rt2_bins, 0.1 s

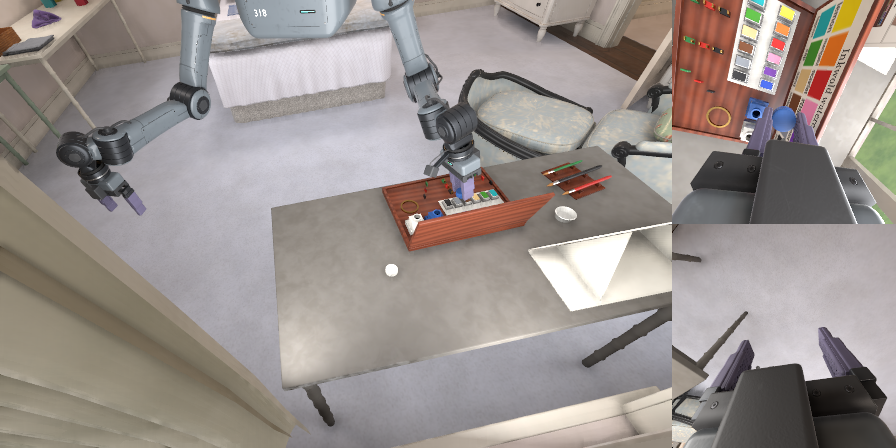R 519 -439 167, 0 0 -100, 0 -100 0, 94. L 324 510 182, -3 27 -96, 83 55 12, 33. Base. Camera 992 375 789, -62 -22 -75, -23 97 -9

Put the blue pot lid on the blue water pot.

0 128 128 128 128 128 128 0 124 117 119 124 134 119 193 128 128 128
